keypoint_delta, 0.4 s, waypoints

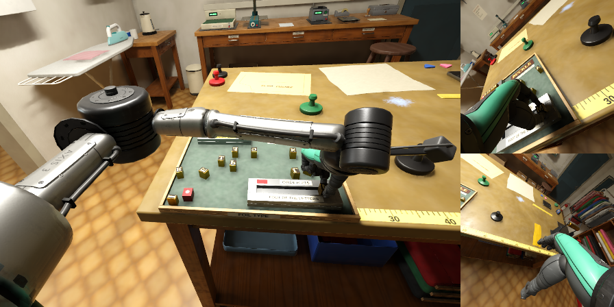R 528 56 41, 0 100 0, 43 0 90, 96, tips 15 -12 123, 21 106 124, 4 106 125, -13 107 122, -28 104 102. L 176 353 314, 1 100 2, -11 2 -99, 7, tips 15 -31 125, 16 -62 126, 7 -45 62, -10 -43 56, -22 -42 51. Base. Head 26 31. Camera 398, -4 63 78, 100 7 0

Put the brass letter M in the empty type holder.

R500500500 L500500500500501496501501505t500502500i500497500m500500500r500500500l500500500 B500500500
